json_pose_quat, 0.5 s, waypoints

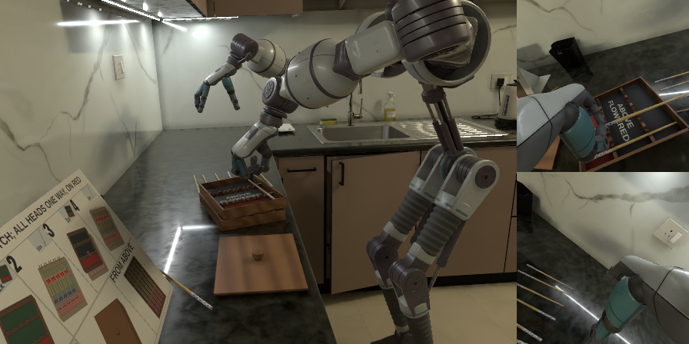R 676 -332 1067, 0 0 -100, 100 0 0, 119, tips 21 -14 152, 30 130 154, 6 130 154. L 627 181 925, -18 -22 -96, -95 -22 23, 0, tips 24 -48 133, 28 -68 135, 9 -55 81. Base. Camera 814 1361 1284, -16 -95 -28, -98 18 -4
{"right": {"position": [0.676, -0.332, 1.067], "rotation": [0.000, 0.707, 0.707, 0.000], "gripper": 0.119, "thumb": [0.021, -0.014, 0.152], "index": [0.030, 0.130, 0.154], "middle": [0.006, 0.130, 0.154]}, "left": {"position": [0.627, 0.181, 0.925], "rotation": [0.145, 0.782, -0.606, -0.003], "gripper": 0.000, "thumb": [0.024, -0.048, 0.133], "index": [0.028, -0.068, 0.135], "middle": [0.009, -0.055, 0.081]}, "base": [0.000, 0.000, 0.000]}

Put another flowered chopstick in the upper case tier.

{"right": {"position": [0.676, -0.332, 1.066], "rotation": [0.001, 0.707, 0.707, -0.001], "middle": [0.006, 0.130, 0.155]}, "left": {"position": [0.593, 0.218, 0.900], "rotation": [0.161, 0.786, -0.597, -0.016], "thumb": [0.024, -0.050, 0.132], "index": [0.028, -0.066, 0.134]}}
